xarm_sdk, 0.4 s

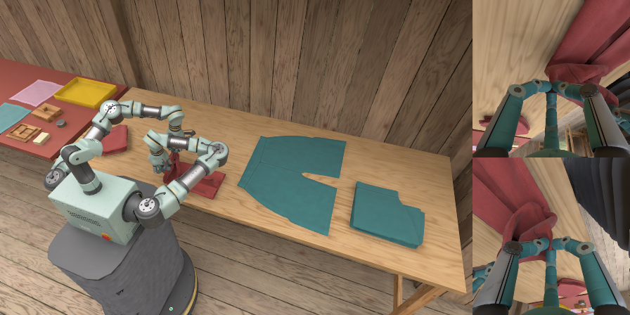R 352 -41 108, 8 14 -99, -50 86 9, 2, tips 0 -11 144, 7 4 142, -7 3 142. L 496 -40 106, -9 15 -98, -50 -86 -8, 2, tips 0 10 143, 8 -4 143, -7 -4 143. Base. Camera -393 -761 1226, 62 26 -74, 36 -93 -3
right.set_servo_cartesian([352.1, -41.3, 108.4, 175.0, 8.1, -150.6])
right.set_gripper_position(10)
right.move_thumb(0.0, -10.8, 143.6)
right.move_index(7.3, 3.5, 142.4)
right.move_middle(-6.9, 3.5, 142.2)
left.set_servo_cartesian([495.6, -39.6, 105.8, -175.2, 8.7, -29.4])
left.set_gripper_position(12)
left.move_thumb(0.0, 10.3, 143.5)
left.move_index(7.6, -3.7, 142.8)
left.move_middle(-7.5, -3.8, 143.2)
base.move(0.0, 0.0, 0.0)

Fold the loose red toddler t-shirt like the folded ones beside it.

right.set_servo_cartesian([351.5, -47.4, 96.5, 173.8, 9.2, -150.3])
right.set_gripper_position(108)
right.move_thumb(0.0, 10.2, 130.2)
right.move_index(-17.7, -10.4, 121.9)
right.move_middle(18.0, -10.4, 121.9)
left.set_servo_cartesian([496.5, -46.8, 96.1, -174.3, 9.2, -29.3])
left.set_gripper_position(119)
left.move_thumb(0.0, -10.4, 130.4)
left.move_index(-18.3, 10.4, 120.9)
left.move_middle(19.4, 11.3, 120.2)
